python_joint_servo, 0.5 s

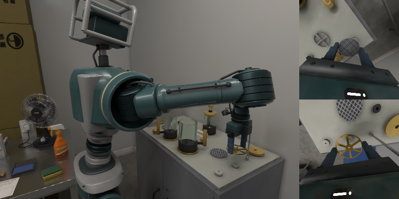R joints 105 46 -120 92 -80 71 -52, 498 -269 103, 0 0 -100, 100 6 0, 80. L joints 104 67 -119 112 -91 73 77, 407 325 85, 0 0 -100, -55 84 0, 62. Torso joints 483. Base. Camera -146 -695 487, 46 86 -23, 88 -48 -2
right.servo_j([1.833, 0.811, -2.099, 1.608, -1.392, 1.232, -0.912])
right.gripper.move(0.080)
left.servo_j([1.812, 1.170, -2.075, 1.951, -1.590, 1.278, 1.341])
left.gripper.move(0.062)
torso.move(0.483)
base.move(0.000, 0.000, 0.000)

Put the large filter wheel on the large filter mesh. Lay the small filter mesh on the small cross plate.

right.servo_j([1.915, 0.736, -2.029, 1.597, -1.315, 1.350, -0.857])
right.gripper.move(0.070)
left.servo_j([1.745, 0.863, -1.996, 1.718, -1.499, 1.270, 1.400])
left.gripper.move(0.057)
